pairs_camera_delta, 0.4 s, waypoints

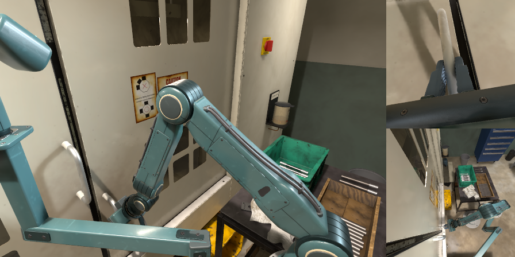R -252 304 731, -57 52 63, -53 36 -77, 16. Camera 1418, 0 -91 -42

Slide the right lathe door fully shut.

rotation rx=+0.0 ry=-0.4 rz=-0.2 grip=+19
